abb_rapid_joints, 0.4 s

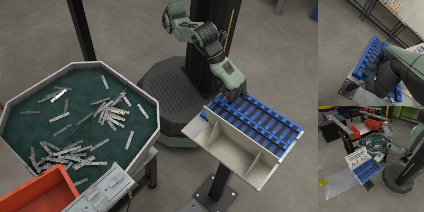R joints -80 -6 132 18 -91 -22, 67 410 96, -2 3 -100, -32 95 4, 4, tips 22 39 129, 24 73 131, 8 52 89, -13 48 80. Torso joints 452. Base. Camera 620 923 1010, -26 -52 -81, -89 45 -1
MoveAbsJ [-80.3,-5.6,131.6,17.8,-90.6,-22.3], vmax, fine, tool0;
g_MoveTo 4.1;
Set_thumb [22.1,39.5,128.6];
Set_index [24.1,73.4,130.5];
Set_middle [8.2,52.1,89.0];
Set_ring [-13.5,48.2,79.6];
Set_torso [452.3];
Set_base [0.0,0.0,0.0];

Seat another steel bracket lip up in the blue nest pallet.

MoveAbsJ [-69.8,-2.2,135.2,22.7,-101.4,-27.5], vmax, fine, tool0;
g_MoveTo 5.4;
Set_thumb [22.0,39.0,128.6];
Set_index [23.8,73.4,130.4];
Set_middle [7.4,52.2,89.8];
Set_ring [-13.5,48.2,79.8];
Set_base [0.1,0.0,0.0];
